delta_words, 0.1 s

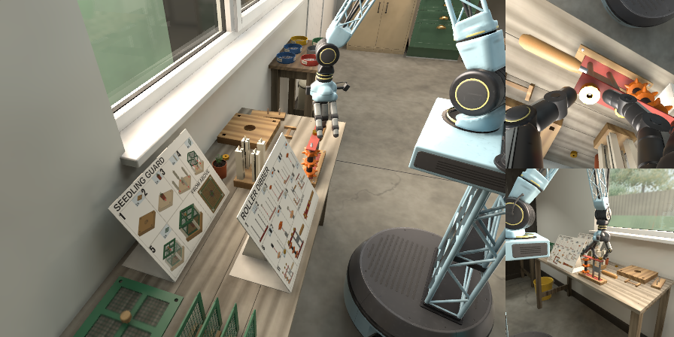R 250 686 1181, 0 100 1, 8 1 -100, 34, tips 0 -30 176, 30 125 157, 0 28 178, -30 125 157. Camera 877, -2 61 79, 100 3 0

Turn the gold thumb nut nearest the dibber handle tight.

R right 1 away 1 ccw 27 open 1t500500500i500500500m500500500r500500500
